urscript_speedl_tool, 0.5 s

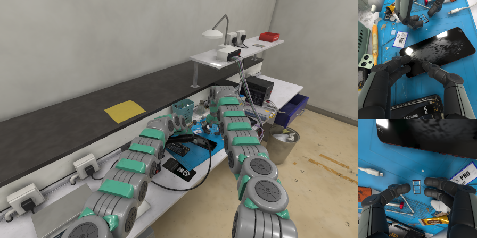R 206 743 889, 0 100 0, -93 0 36, 24, tips 0 -21 130, 12 20 130, -12 20 130. L 85 718 820, 43 78 46, 56 18 -81, 23, tips 0 19 144, 12 -21 147, -12 -21 146. Camera 748, 0 58 82, 100 0 0

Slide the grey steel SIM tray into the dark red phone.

speedl(in_tool([0.001, -0.001, 0.007, 0.00, 0.00, 0.00]), a=5) # right
rq_move(207) # right
set_thumb([0.000, 0.000, 0.000]) # right
set_index([0.000, 0.000, 0.000]) # right
set_middle([0.000, 0.000, 0.000]) # right
speedl(in_tool([0.000, 0.000, 0.000, 0.00, 0.00, 0.00]), a=5) # left
rq_move(201) # left
set_thumb([0.000, 0.000, 0.000]) # left
set_index([0.000, 0.000, 0.000]) # left
set_middle([0.000, 0.000, 0.000]) # left
